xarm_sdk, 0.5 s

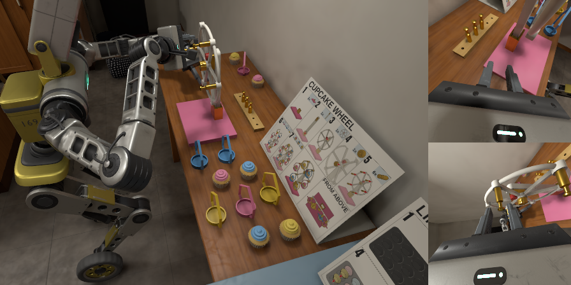R 447 -90 374, 69 66 -30, 0 -42 -91, 32. L 541 137 103, 29 -75 -59, -94 -33 -4, 28. Base. Camera 274 -897 768, 21 69 -70, 96 -29 0
right.set_servo_cartesian([446.6, -89.5, 374.4, -108.5, -17.1, -40.9])
right.set_gripper_position(250)
left.set_servo_cartesian([540.6, 136.6, 103.3, -176.2, -53.6, -73.6])
left.set_gripper_position(216)
base.move(0.0, 0.0, 0.0)

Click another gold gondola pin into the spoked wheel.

right.set_servo_cartesian([444.0, -159.2, 385.1, -112.5, -10.8, -44.0])
left.set_servo_cartesian([642.7, 108.7, 98.1, -180.5, -49.5, -57.5])
